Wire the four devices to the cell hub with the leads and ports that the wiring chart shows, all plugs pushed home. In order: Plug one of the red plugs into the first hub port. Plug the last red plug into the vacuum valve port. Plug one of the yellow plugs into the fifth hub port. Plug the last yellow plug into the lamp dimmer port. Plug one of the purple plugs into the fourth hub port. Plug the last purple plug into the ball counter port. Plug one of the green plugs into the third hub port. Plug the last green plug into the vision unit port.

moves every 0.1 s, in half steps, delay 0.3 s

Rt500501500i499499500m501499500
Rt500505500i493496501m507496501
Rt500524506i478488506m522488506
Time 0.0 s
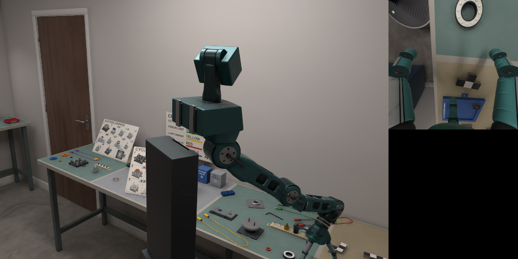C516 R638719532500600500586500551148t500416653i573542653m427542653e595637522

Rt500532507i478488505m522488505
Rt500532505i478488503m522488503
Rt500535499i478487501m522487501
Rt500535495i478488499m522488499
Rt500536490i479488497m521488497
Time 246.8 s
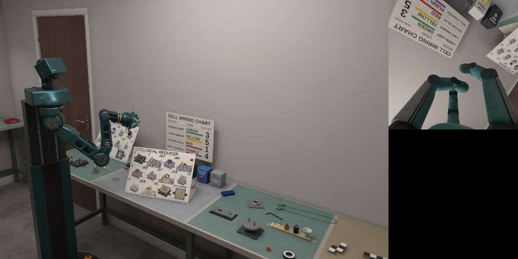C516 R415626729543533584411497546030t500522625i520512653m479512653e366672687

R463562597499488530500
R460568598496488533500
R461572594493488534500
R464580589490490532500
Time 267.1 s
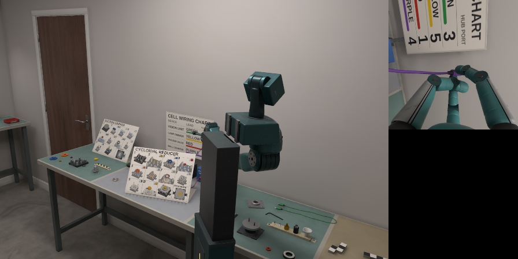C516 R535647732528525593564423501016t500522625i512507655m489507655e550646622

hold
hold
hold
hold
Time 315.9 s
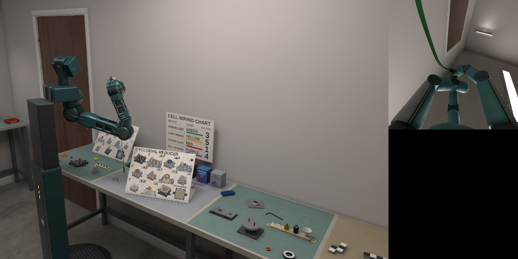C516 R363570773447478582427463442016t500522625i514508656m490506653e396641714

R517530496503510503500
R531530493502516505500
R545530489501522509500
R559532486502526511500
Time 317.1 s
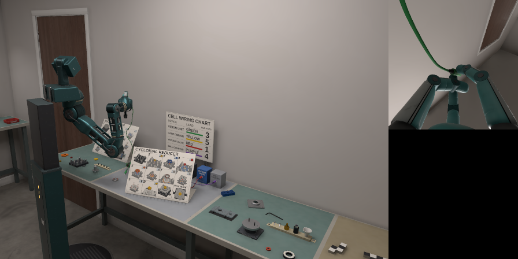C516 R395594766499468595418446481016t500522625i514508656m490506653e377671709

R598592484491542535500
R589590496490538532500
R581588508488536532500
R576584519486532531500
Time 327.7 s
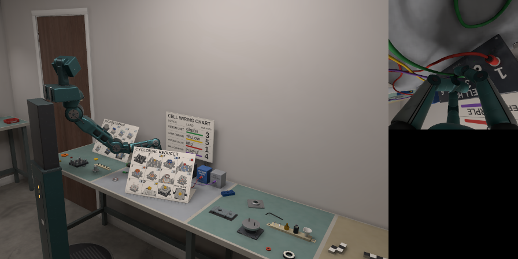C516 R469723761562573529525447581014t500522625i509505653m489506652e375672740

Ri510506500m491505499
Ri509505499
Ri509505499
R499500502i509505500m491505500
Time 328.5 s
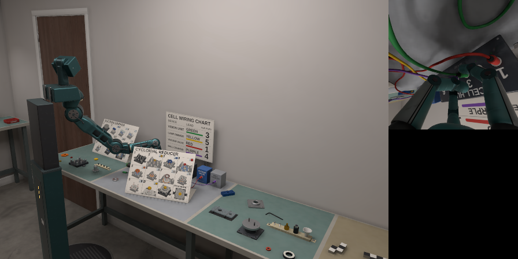C516 R469723760562573529526447581031t500522625i521512652m479512651e375672739

hold
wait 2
R498494499
R494488500
R489478500
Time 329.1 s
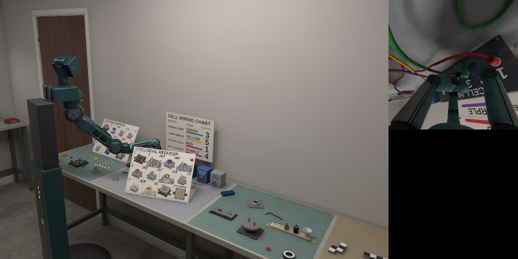C516 R469723760562573529526447581030t500522625i521512653m479512652e375672739

R485466505
R486452509
R483442515
R485440518
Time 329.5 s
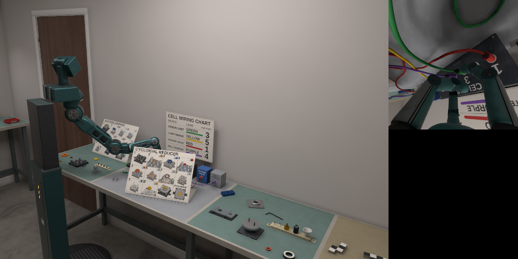C516 R467718760562573529526447581030t500522625i521512653m479512652e373674739

R489446517
R493460512
R495474509
R498488506
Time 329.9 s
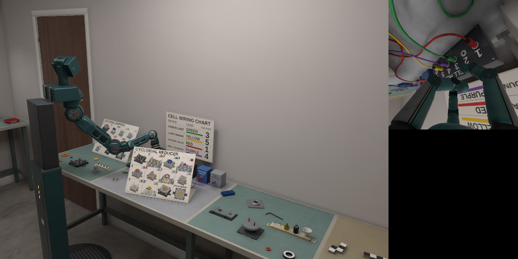C516 R464706764562573529526447581030t500522625i521512653m479512652e373673741

hold
R500500500
hold
hold
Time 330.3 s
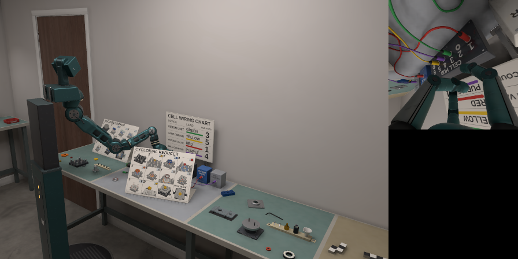C516 R463703765562573529526447581030t500522625i521512653m479512652e373673742

R500492500e500492500
R500478500e500478500
R500464500e500464500
R500454500e502456501
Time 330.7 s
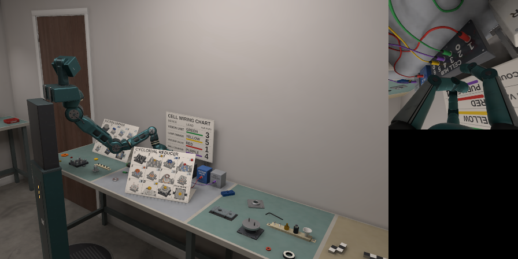C516 R463702765562573529526447581030t500522625i521512653m479512652e373672742

R500444500e504452501
R500448500e502454501
R500454500e502456501
R500460500e500458500
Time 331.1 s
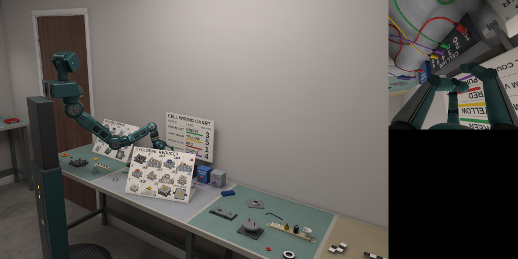C516 R463693765562573529526447581030t500522625i521512653m479512652e374663742

R500458500e500458500
R500460500e500458500
R498460499e500458500
R498458499e500458500
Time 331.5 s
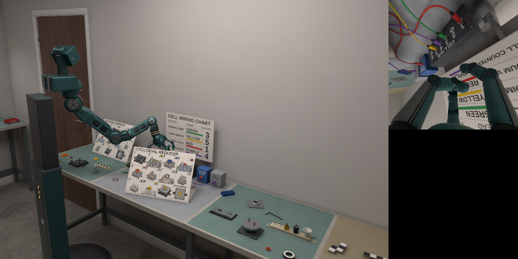C516 R464683765562573529526447581030t500522625i521512653m479512652e374654742

R500456500e500458500
R500464500e500460500
R500476500e498466499
hold
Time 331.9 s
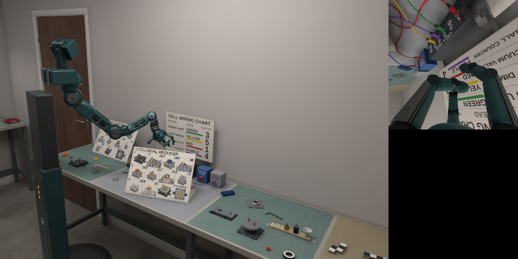C516 R463674765562573529526447581030t500522625i521512653m479512652e374645742

hold
hold
hold
hold
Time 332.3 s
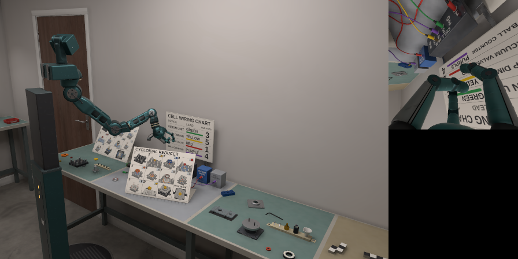C516 R463671765562573529526447581030t500522625i521512653m479512652e373641742

R493504502499494502500
R484512502498486506500
R469524503494476510500
R455534506492466514500
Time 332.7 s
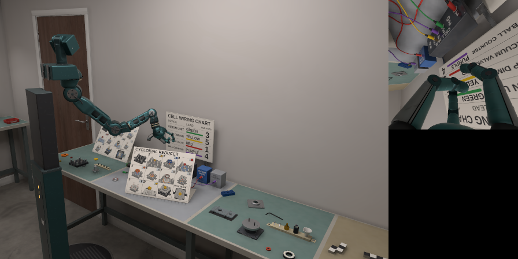C516 R463672765561574529525447581030t500522625i521512653m479512652e373641742

R441544507491456518500
R433548508492448521500
R426550508492444521500
R424550507493444519500
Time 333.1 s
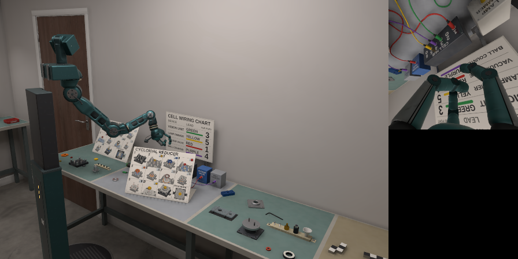C516 R452680767542582540506454589030t500522625i521512653m479512652e370645740

R422550507493444519500
R421548506493442519500
R419546505495442518500
R419544505495442518500
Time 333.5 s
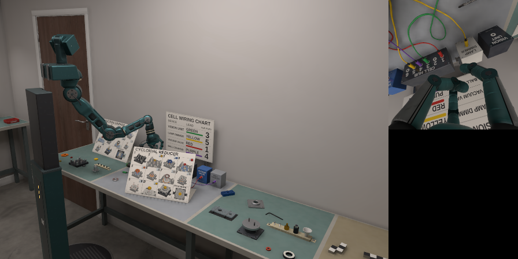C516 R437690768516587546479457588030t500522625i521512653m479512652e364650738

R419542503498442516500
R418542503498442516500
R416540502499442515500
R416540502501442515500
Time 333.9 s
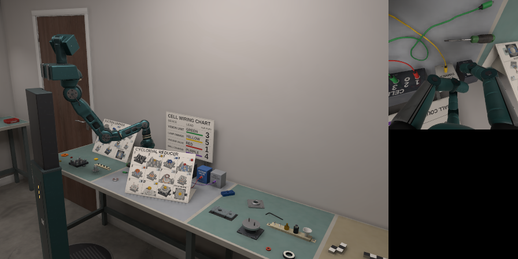C516 R419699769485589543450456574030t500522625i521512653m479512652e358654737

R415542499502442516500
R415544499502444516500
R422540498501450513500
R433536496502458511500
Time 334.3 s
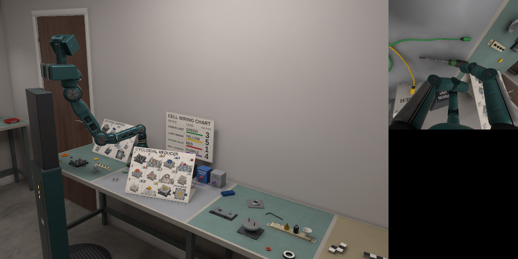C516 R398709769456585529427447544030t500522625i521512653m479512652e350658736

R452528497502470507500
R468520499500480504500
R485508499
hold
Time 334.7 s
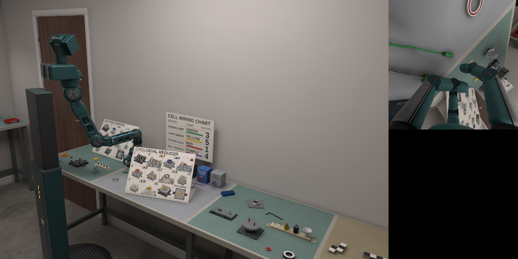C516 R385716768445582517422442524030t500522625i521512653m479512652e344661735

hold
hold
R502508501
R503518499502502501500
R504530500502504501500
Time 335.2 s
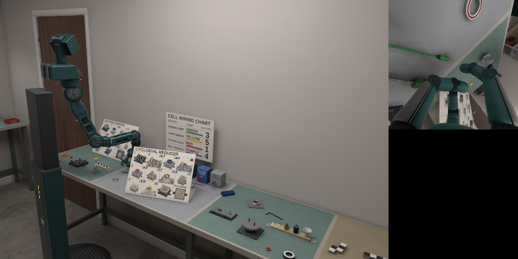C516 R383717768443581514422441521030t500522625i521512653m479512652e343661735

R504540500500504500500
R504546500500504500500
R503544499
R501536498
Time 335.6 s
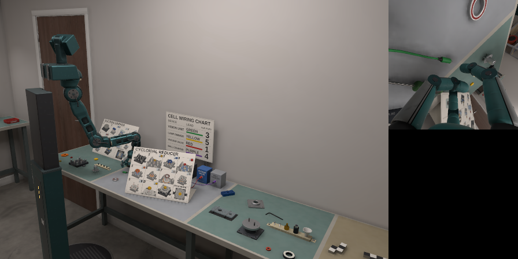C516 R384721768443581516422441521030t500522625i521512653m479512652e344661735

R500528500
R500518500
R500510500
R500504500
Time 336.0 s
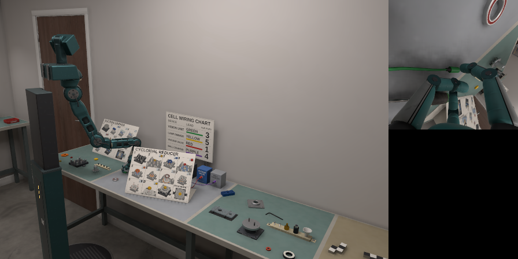C516 R384730768443580517423441522030t500522625i521512653m479512652e345660736

hold
hold
Ri490494500m509495501
hold
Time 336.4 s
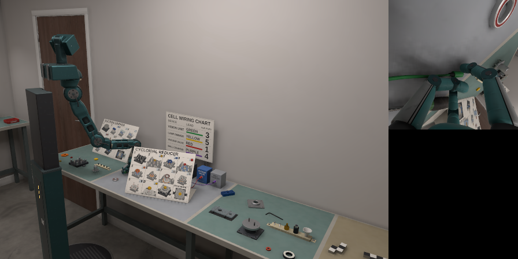C516 R385732768443581517422441522030t500522625i521512653m479512652e345660736

Ri489494500m509495501
Ri488493498m507496499
Ri487492496m508496498
Ri486492495m511494496
Rm512493496
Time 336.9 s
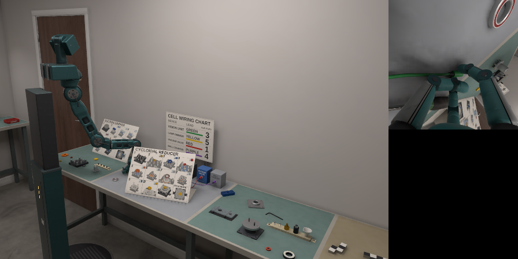C516 R384731768443581517423441522021t500522625i516509655m487508654e345660736

Rm513492494
Rm514492492
Rm514492491
Rm512493492
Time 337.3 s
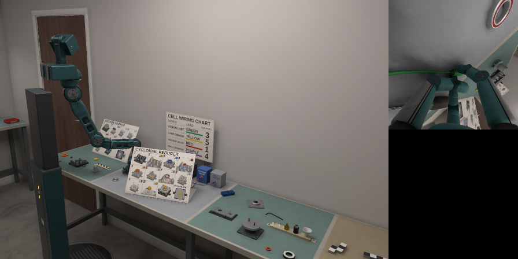C516 R384731768443580516423441522017t500522625i514508656m490506654e345660736

Rm511494492
Rm509495493
Rm509495493
hold
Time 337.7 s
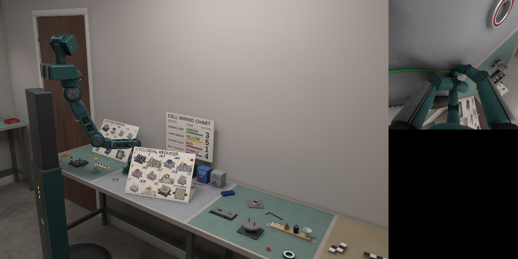C516 R384731768443581517423441522016t500522625i515509656m491505653e345660736

hold
Rm510494494
Rm511494495
Rm512493495
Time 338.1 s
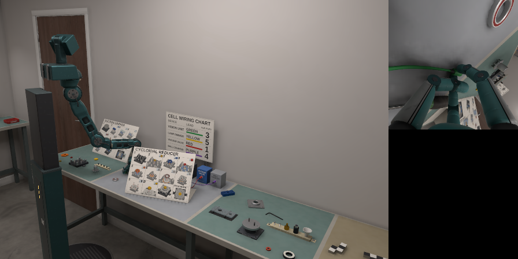C516 R385731768443580516423441522017t500522625i515509656m491505652e345660736

R499502502
Rm512493495
R500500500m512493494
R498498499
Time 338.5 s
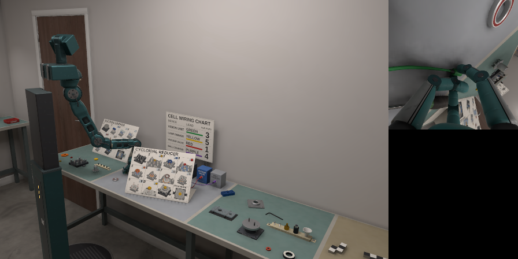C516 R385731768443581517423441523017t500522625i515509656m491505653e345660736

R498498499m511494493
R500496500m509495493
R500494500m507496494
R500488500m505497495
